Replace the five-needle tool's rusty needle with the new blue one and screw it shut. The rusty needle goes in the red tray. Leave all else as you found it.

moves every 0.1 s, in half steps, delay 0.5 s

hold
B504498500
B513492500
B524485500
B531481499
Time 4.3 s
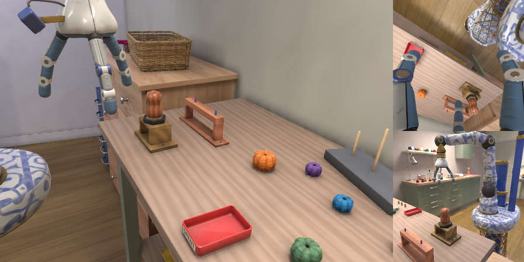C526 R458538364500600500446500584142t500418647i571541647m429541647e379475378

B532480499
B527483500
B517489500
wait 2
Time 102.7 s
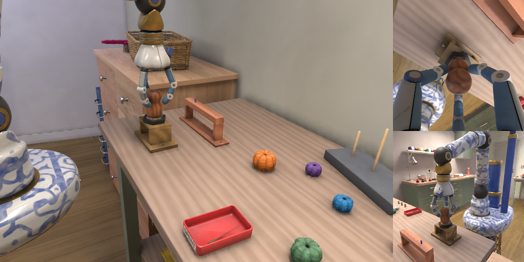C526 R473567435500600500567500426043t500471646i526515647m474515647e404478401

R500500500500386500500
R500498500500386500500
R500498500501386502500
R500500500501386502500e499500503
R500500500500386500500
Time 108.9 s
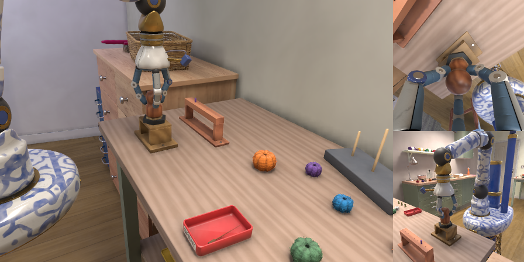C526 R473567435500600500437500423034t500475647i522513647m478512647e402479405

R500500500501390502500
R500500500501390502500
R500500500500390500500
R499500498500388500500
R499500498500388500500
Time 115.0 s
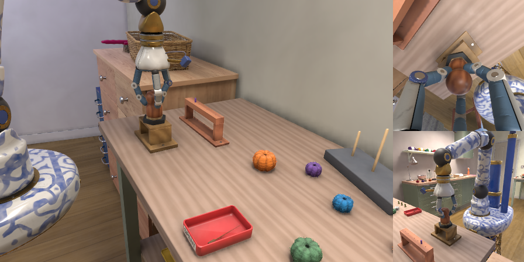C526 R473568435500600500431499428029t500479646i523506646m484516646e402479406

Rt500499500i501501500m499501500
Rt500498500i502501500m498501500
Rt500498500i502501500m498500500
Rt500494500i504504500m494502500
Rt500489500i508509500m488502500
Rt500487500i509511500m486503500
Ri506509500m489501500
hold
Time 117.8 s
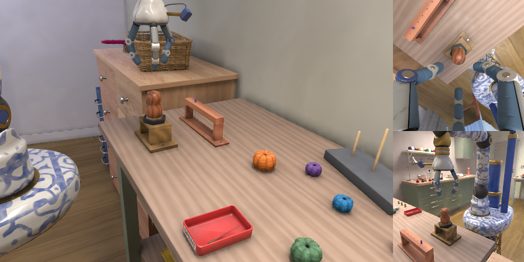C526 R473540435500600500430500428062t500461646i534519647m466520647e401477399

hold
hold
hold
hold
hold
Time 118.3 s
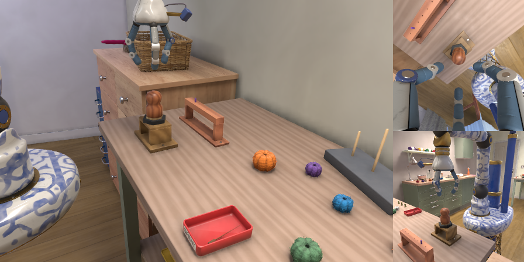C526 R473540435500600500430500428062t500461646i534519647m466520647e401477399

done
